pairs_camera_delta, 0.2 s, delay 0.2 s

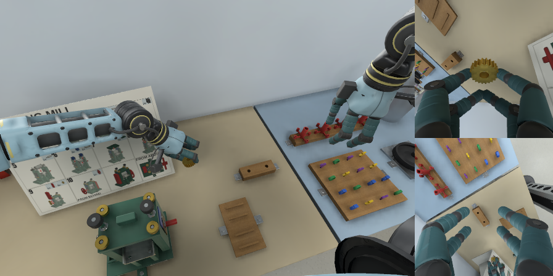R 304 -17 466, 0 62 78, -24 76 -60, 43, tips 18 -30 131, 19 30 131, -19 30 131, -19 -30 131. L -52 46 616, 49 40 78, -83 -5 55, 33, tips 19 25 130, 19 -25 131, -19 -6 126, -19 4 126. Base. Camera 1485, 0 -62 -78

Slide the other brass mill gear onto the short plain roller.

R: position x=+1 y=+0 z=+0 grip=+1 thumb thumb_x=+0 thumb_y=+0 thumb_z=+0 index index_x=+0 index_y=+0 index_z=+0 middle middle_x=+0 middle_y=+1 middle_z=+0 ring ring_x=+0 ring_y=-1 ring_z=+0 | L: position x=-113 y=-1 z=-47 rotation rx=-19.5 ry=-5.0 rz=-36.6 grip=-15 thumb thumb_x=+0 thumb_y=-30 thumb_z=-13 index index_x=+0 index_y=+44 index_z=-26 middle middle_x=+0 middle_y=+24 middle_z=-17 ring ring_x=+0 ring_y=-23 ring_z=-17 | base forward=+0 left=+0 turn_left=+0.0
